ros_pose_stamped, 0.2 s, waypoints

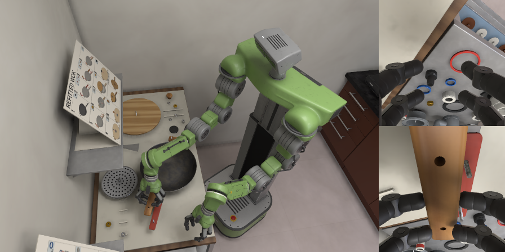R 669 -23 126, 28 27 -92, -69 72 0, 28, tips 18 -21 131, 18 23 131, -18 18 129, -18 -18 129. L 579 208 157, 39 4 -92, -11 99 0, 39, tips 18 27 147, 18 -28 147, -18 -27 146, -18 27 147. Base. Camera 832 475 1327, -38 -50 -78, -82 58 2
right_pose: {position: {x: 0.6691, y: -0.0231, z: 0.1262}, orientation: {x: -0.367, y: 0.909, z: 0.074, w: 0.184}}
right_gripper: {position: 0.0280}
right_thumb: {thumb_x: 0.0183, thumb_y: -0.0215, thumb_z: 0.1311}
right_index: {index_x: 0.0184, index_y: 0.0225, index_z: 0.1308}
right_middle: {middle_x: -0.0184, middle_y: 0.0178, middle_z: 0.1294}
right_ring: {ring_x: -0.0184, ring_y: -0.0180, ring_z: 0.1294}
left_pose: {position: {x: 0.5788, y: 0.2077, z: 0.1570}, orientation: {x: -0.054, y: 0.978, z: 0.011, w: 0.199}}
left_gripper: {position: 0.0389}
left_thumb: {thumb_x: 0.0183, thumb_y: 0.0274, thumb_z: 0.1470}
left_index: {index_x: 0.0184, index_y: -0.0275, index_z: 0.1466}
left_middle: {middle_x: -0.0184, middle_y: -0.0275, middle_z: 0.1464}
left_ring: {ring_x: -0.0184, ring_y: 0.0271, ring_z: 0.1465}
base: {forward: 0.0000, left: 0.0000, turn_left: 0.000}

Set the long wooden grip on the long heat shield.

right_pose: {position: {x: 0.6724, y: -0.0052, z: 0.1214}, orientation: {x: -0.367, y: 0.909, z: 0.073, w: 0.184}}
right_gripper: {position: 0.0129}
right_thumb: {thumb_x: 0.0183, thumb_y: -0.0181, thumb_z: 0.1295}
right_index: {index_x: 0.0184, index_y: 0.0183, index_z: 0.1293}
right_middle: {middle_x: -0.0184, middle_y: 0.0168, middle_z: 0.1294}
right_ring: {ring_x: -0.0184, ring_y: -0.0177, ring_z: 0.1294}
left_pose: {position: {x: 0.5787, y: 0.2080, z: 0.1570}, orientation: {x: -0.053, y: 0.978, z: 0.011, w: 0.200}}
left_gripper: {position: 0.0391}
left_index: {index_x: 0.0184, index_y: -0.0282, index_z: 0.1466}
left_middle: {middle_x: -0.0184, middle_y: -0.0277, middle_z: 0.1464}
left_ring: {ring_x: -0.0184, ring_y: 0.0266, ring_z: 0.1466}
base: {forward: 0.0000, left: -0.0001, turn_left: 0.000}
